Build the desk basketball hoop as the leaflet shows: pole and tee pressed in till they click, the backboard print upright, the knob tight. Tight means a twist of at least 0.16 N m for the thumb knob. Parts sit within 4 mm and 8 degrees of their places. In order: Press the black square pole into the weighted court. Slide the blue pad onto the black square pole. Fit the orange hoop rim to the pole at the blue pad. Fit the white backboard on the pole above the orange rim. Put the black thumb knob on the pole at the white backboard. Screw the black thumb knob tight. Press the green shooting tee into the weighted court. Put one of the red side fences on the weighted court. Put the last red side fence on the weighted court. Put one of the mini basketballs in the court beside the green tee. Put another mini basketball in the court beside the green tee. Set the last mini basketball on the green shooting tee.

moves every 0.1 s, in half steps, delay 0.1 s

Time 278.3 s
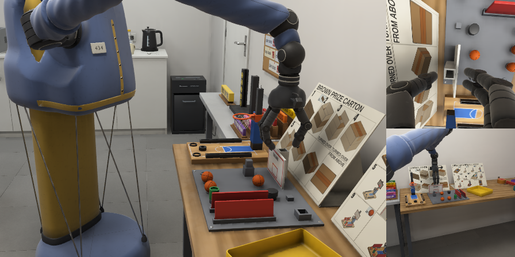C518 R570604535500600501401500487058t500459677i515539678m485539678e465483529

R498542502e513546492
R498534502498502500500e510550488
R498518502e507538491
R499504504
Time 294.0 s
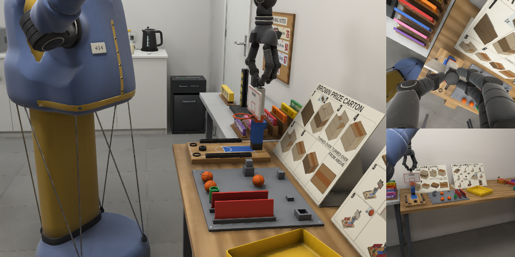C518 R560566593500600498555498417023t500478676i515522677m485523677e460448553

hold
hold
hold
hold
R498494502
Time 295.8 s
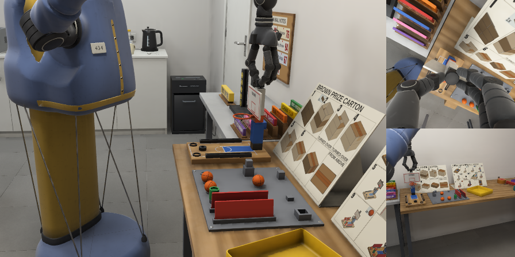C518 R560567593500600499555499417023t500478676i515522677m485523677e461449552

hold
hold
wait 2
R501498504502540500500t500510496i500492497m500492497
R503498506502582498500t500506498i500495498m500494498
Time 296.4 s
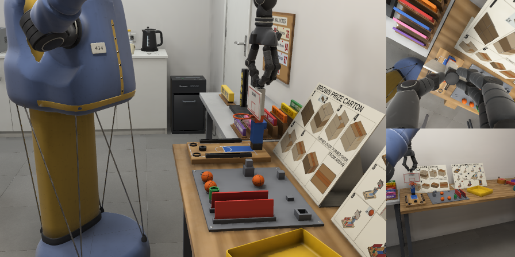C518 R560567593500600498555498417023t500478676i515522678m485523677e461448552

R503498504500598498500t500504499i500496499m500495499
R503498504500600498500t500503499i500497499m500496499
R503498504500600498500m500497499
R502500502500600498500t500502499i500497499
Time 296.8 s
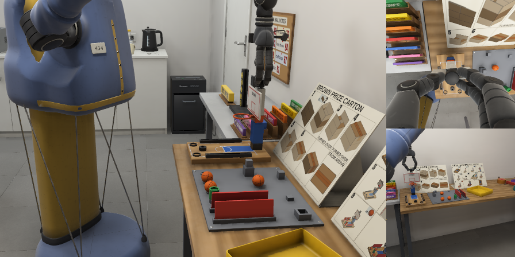C518 R560567593501600499491499400024t500477676i515523678m485524678e462455547

R500500502502600498500i500497499m500497499e512532484
R500498502502600498500i500498499
R500500502500600500500t500502500
R500500502500598500500
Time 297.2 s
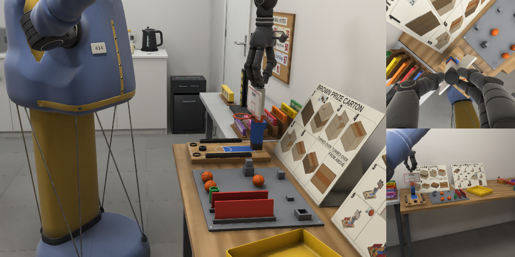C518 R561567592501600499425500434025t500476676i515523677m485524677e464462543

R498500502500598498500i500498500
R498500500500598498500m500498500e509528489
R498498500500598500500e508518497
R498500502500592500500e503498506
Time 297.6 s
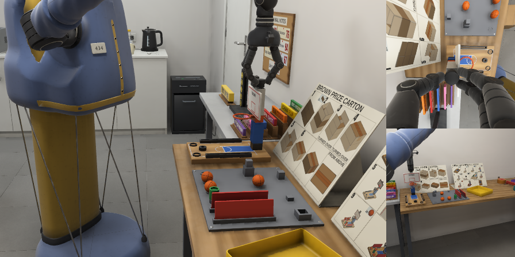C518 R561567592501600498400501502025t500476677i515523677m485523677e466468540

R498500502500588498500i500499500
R496500503500586498500e505512495
R496500501500586500500e501494506
R496500503500590500500e501494506
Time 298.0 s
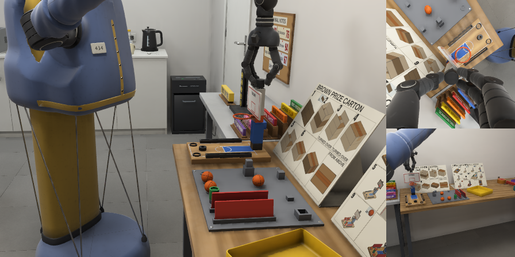C518 R560567591501600498423502564025t500476677i515523678m485523678e466468540

R497500505500594498500
R496500503500596498500e502508498
R496500503500592498500m500499500e501496504
R497498505500588498500t500504499
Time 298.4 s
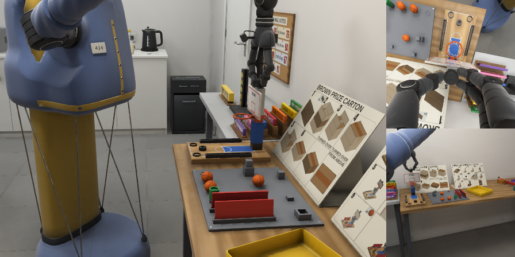C518 R560567591500600498483502599025t500475677i515523678m485523678e466468540

R497498505502586500500e505518493
R497500505502586500500e501496504
R497498505500586498500
R497498506500586498500m500498499e505514495
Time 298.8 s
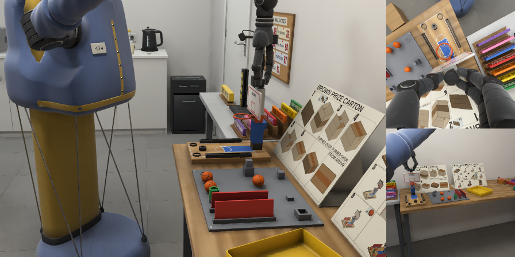C518 R559567591500600498548502588025t500475677i515523678m485524678e465467540

R499500504500586498500e501498504
R499498506500586500500e501494506
R499498506502586500500
R499500504502586498500e507524489
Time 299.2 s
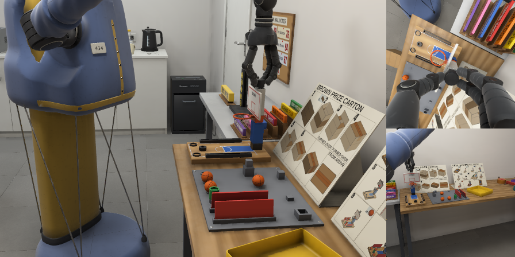C518 R559567592500600498591501541025t500476677i515522678m485525678e466467540

R501500504500586498500e501498504
R501498506500568498500e499488510
R499498506500532500500
R498498502500508500500
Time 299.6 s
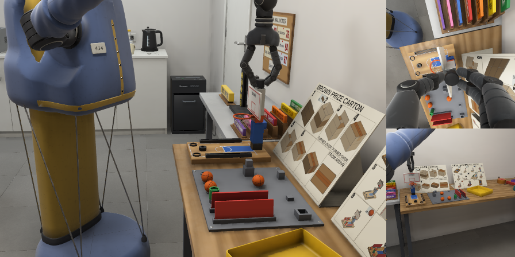C518 R559567593500600499598500482025t500476677i515522678m485525678e466467540

Rt500501499
hold
Rt500501500m500498500
Rt500501500m500500501
Rt500499500i500502500m500502500
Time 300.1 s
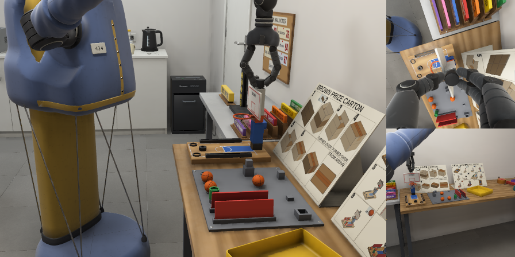C518 R559567593500600499598500479026t500476677i515522678m485526679e465467540

Rt500497500i500503500m500503500
Rt500496500i500505500m500504499
hold
Rt500497500i500503500m500501500
Rm500499500
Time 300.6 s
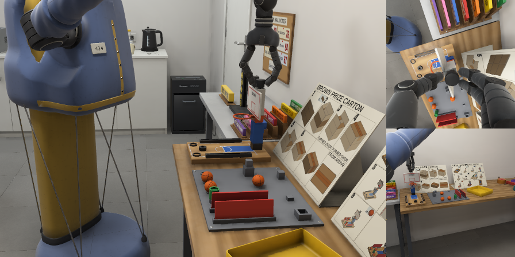C518 R559567592500600499598500479034t500472677i515527678m485530678e465467540

R499496504500478500500e496476515
R498496502500440500500e489454526
R496494501498414500500
R496496501498404502500e495472519
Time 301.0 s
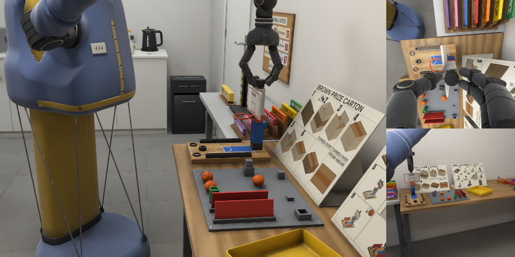C518 R559567592500600498600500508036t500470677i515528678m485529678e464461543

R498498498500402502500
R500498498500402502500e493472519
R500498500500404502500
R500496502500408500500e498486514
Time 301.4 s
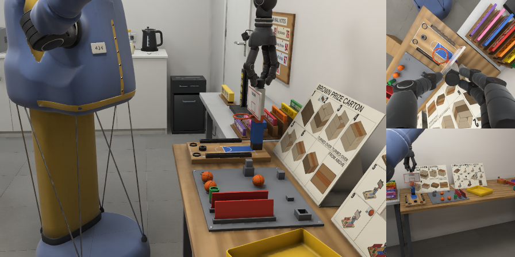C518 R559567592499600498568502573036t500470677i515528678m485529678e462455547

R500496502500414500500
R500496498498414500500
R500498500498406500500
R500498502498402502500e498472529
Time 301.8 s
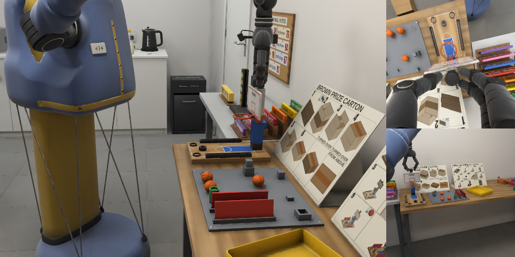C518 R559567591500600498507502600036t500470677i515528678m485529678e460450551

R502496502500400502500
R502496502500398502500e495470533
R502496502500396500500
R503496504498396500500
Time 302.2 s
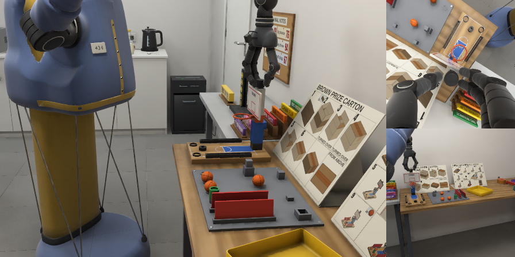C518 R560567591500600498435502576036t500470677i515528678m485529678e459443558

R500496502498396500500e498472541
R501496504500396500500
R501496504500398502500
R501498504498398502500e498476547
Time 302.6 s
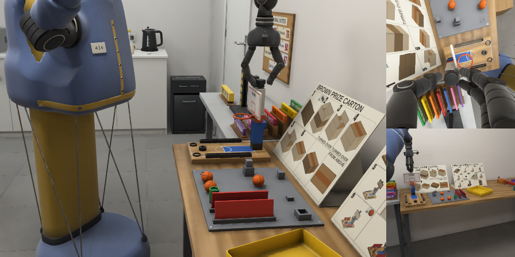C518 R560567591501600498400501508036t500470677i515528678m485529678e457436566

R501498506500396500500
R501496506500396500500
R499496504500396500500e499478551
R499496506500398502500
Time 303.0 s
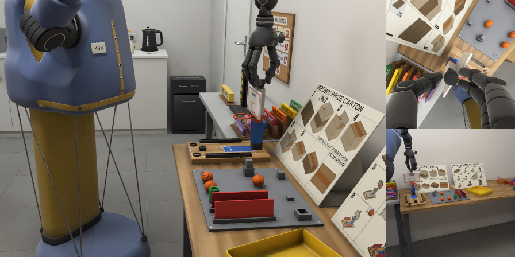C518 R560567592501600498424500435036t500470677i515528678m485529678e456430576

R497496506498402502500e503488538
R497498505500406500500e504498516
R496498503500408500500e502504500
R497496505500408502500e504506497
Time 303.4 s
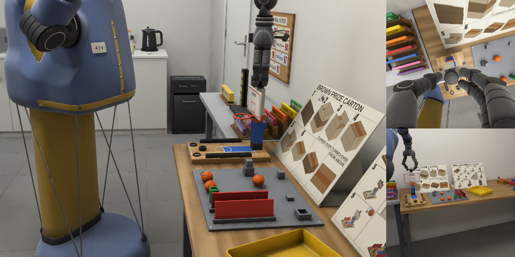C518 R560567592501600499488499401036t500470677i515528678m485529678e455426585

R497496506500406502500e506506497
R497496505498410502500e506504497
R499498504498440500500
hold
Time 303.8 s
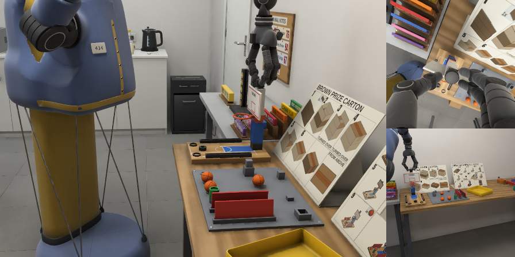C518 R559567593500600499552499415036t500470677i515528678m485529678e455426585

R498498502500498500500
hold
hold
hold
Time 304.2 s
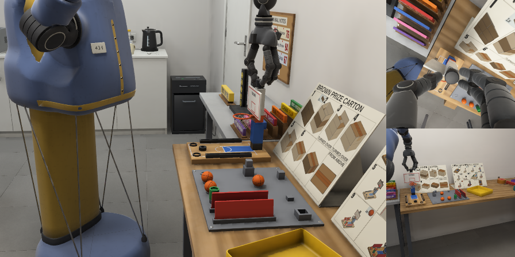C518 R559567592500600499555499417036t500470677i515528678m485529678e455425585

Rt500505500i500496500m500496500
hold
Rt500505500i500496500m500496500
Rt500505500i500496500m500496500
Rt500505500i500495500m500496500
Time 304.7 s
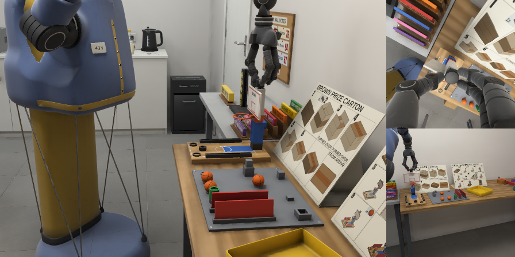C518 R559567592500600499555499417028t500475677i515525678m485525678e455425585

Rt500500499i500501500m500499500
Rt500503498i500498499m500499499
Rt500504498m500498499
R501498504500520500500
R501498504500560500500
R500498502500590498500
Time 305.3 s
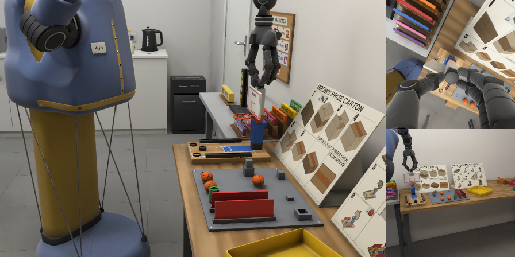C518 R559567593500600499550499414025t500477676i515524678m485524678e455426584

R500498502502600498500
R501498504502600498500e513540438
R501500504500602498500
R502498502500604500500
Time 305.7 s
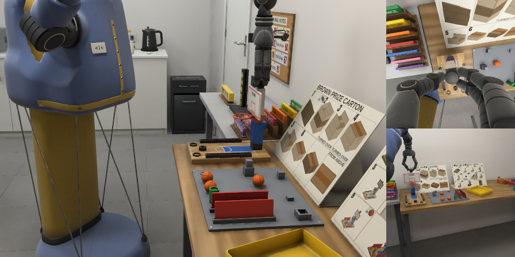C518 R560567593501600499482499402025t500477676i515524678m485524678e456431572

R501498504500604500500
R501500504500602498500
R500498502500604498500
R500500502500604500500e518536469
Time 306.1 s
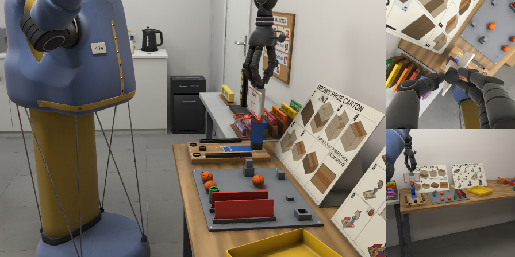C518 R560567592501600499417500444025t500477676i515524678m485524678e458439562

R498500502500604500500
R498498502500602498500
R498500502500602498500e514540472
R498500502500602500500
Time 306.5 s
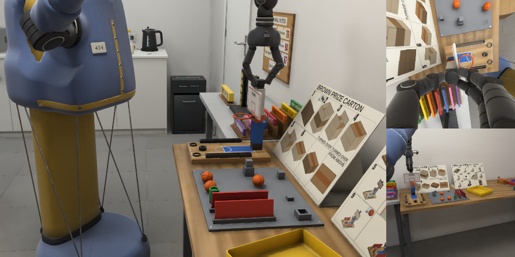C518 R560567592501600498402502519025t500477676i515523678m485523678e460446554

R498500502500602500500
R498500502500600498500e513536478
R496500503500600498500
R497500505500598500500e514534482
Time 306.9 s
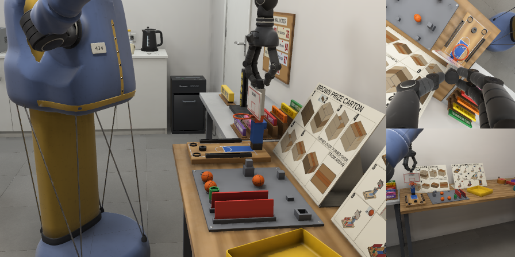C518 R560567591501600498443502582025t500476676i515523678m485523678e462454548

R499500504502598500500
R497500505500598498500e512534482
R497500505500598498500
R497500505500598500500e512532488
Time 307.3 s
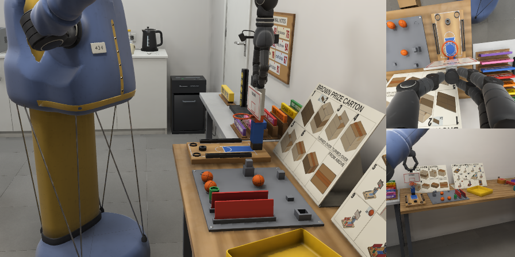C518 R560567591500600498514502599024t500476676i515523678m485523677e464460544

R497500505502598500500
R497500506500598498500
R497500506500594498500e511528490
R499500506500590498500
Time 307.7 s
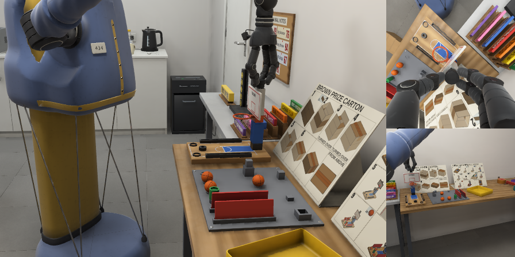C518 R559567591500600498578501563024t500477676i515523678m485523678e465467540

R499500506500586500500e506514497
R499500506502586500500e504508499
R499500506500580498500e502504500
R499500504500550498500
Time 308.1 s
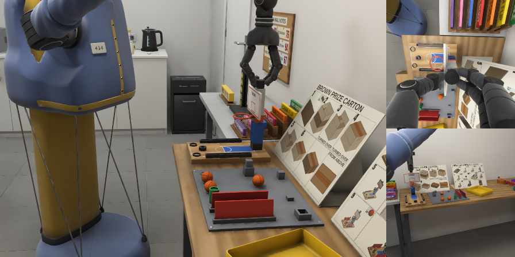C518 R559567592500600499600500501025t500477676i515523678m485524678e466469539

hold
R501500504500502500500
Re503498506
hold
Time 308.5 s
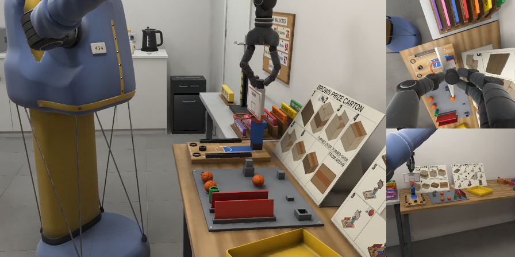C518 R559567592500600499598500478024t500477676i515524678m485524678e466470539

hold
Rt500502500
Rt500501500i500499500m500499500
Rt500499500i500501500m500501500
Rt500498500i500502500m500502500
Rt500497500i500504500m500504500
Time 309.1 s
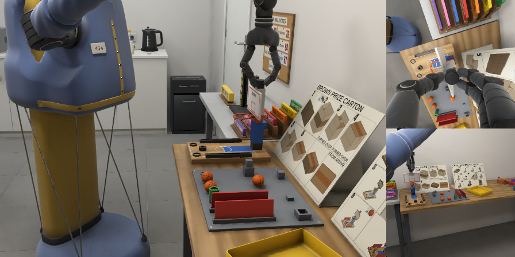C518 R559567592500600499598500478026t500476676i515524678m485525678e466469539

Rt500497500
Rt500497500
R498496502t500497500
R498496502500494500500i500501500e501496504
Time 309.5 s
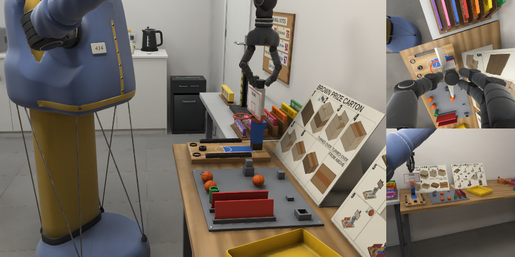C518 R559568592500600499598500479033t500472676i515528678m485528678e466469539

R498496502500460500500e498478514
R498498502498424502500
R500496502498408502500e496474517
R500498500500402502500
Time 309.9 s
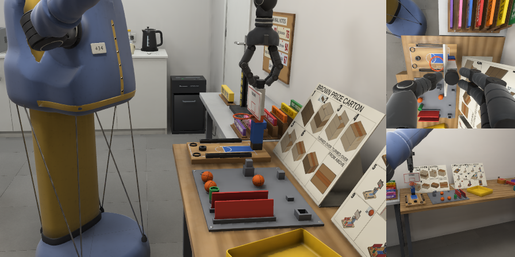C518 R559567592500600498599501517035t500471676i515528678m485528678e465464542

R500496500500400500500e494474517
R500498500500400500500
R500496502500404502500e497474523
R502496502498402502500
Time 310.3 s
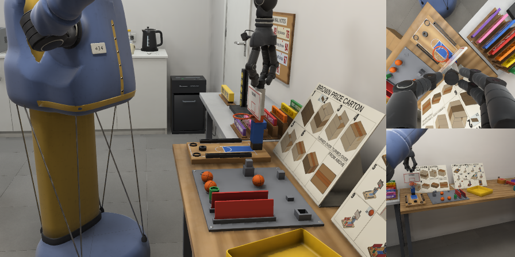C518 R559567591500600498561502580035t500470676i515528678m485528678e463458545

R503496504498402500500
R502496502500400500500e495472525
R500498502500400502500
R501496504500400500500
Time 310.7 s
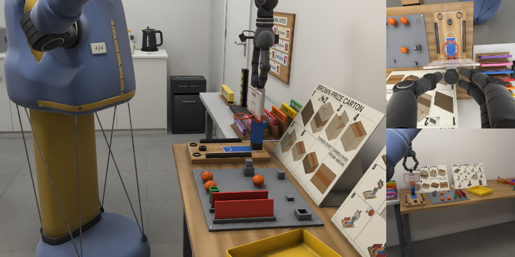C518 R560567591500600498490502599035t500470676i515528678m485528678e461451551

R501498504500398500500e496470531
R503496504498396500500
R501496506498396500500
R501498504500396502500
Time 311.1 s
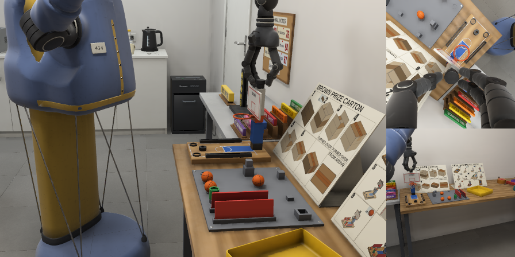C518 R561567592501600498423502563035t500470676i515528678m485528678e460443558

R501496504500398502500e495472539
R501496506500396500500
R499496506500398500500
R497498506498398500500
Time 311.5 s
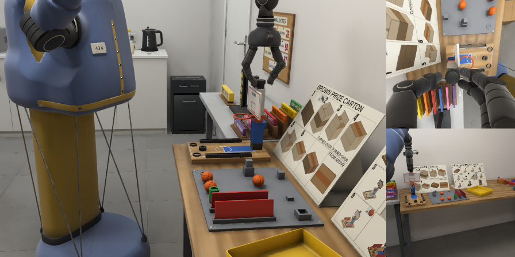C518 R561567592501600498401500490035t500470676i515528678m485528678e458437566

R499496504498396500500e497474547
R499496504500398502500
R497496505500396502500
R497496505500398500500
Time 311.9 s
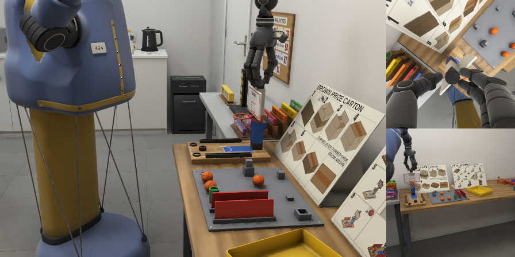C518 R560567593500600498437499423035t500470676i515528678m485528678e456430576

R497498505500398500500
R497498505500402502500e503490534
R496498503498406502500e506500515
R498496500498406502500e504504499
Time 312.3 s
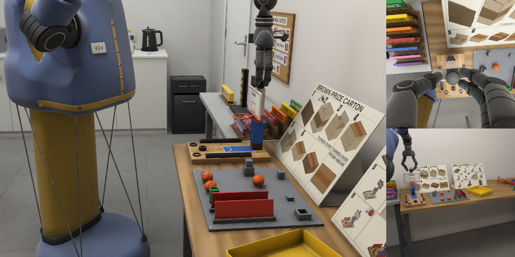C518 R560567593500600499508499400035t500470676i515528678m485528678e455426585

R498498502500412502500e505506495
R498498502500446500500
R499498504500482500500
hold
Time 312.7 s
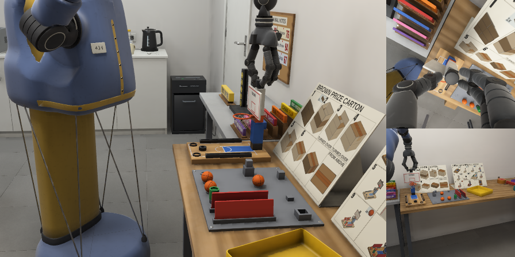C518 R560568593500600499556499417035t500470676i515528678m485528678e455426586

hold
Rt500504500i500496500m500497500
Rt500505500m500496500
R498496502i500496500m500496500
Rt500505500i500496500m500500501
